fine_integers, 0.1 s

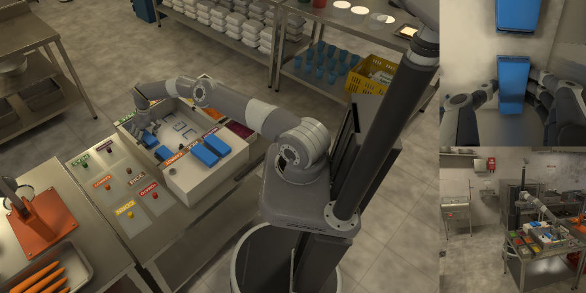R 775 -319 841, 13 4 -99, 56 82 11, 56, tips 0 -41 176, 30 38 178, 0 38 178, -30 38 178. Base. Camera 144 606 1929, 18 -64 -75, -98 -21 -5
77469,-31945,84054,8914,28887,1158,5628,0,-4117,17578,3034,3820,17804,0,3841,17794,-3034,3837,17812,0,0,0

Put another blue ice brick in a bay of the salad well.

77454,-31920,84059,8911,28887,1164,6323,0,-4540,17581,3034,4215,17805,0,4064,17798,-3034,4137,17812,-3,-1,-5
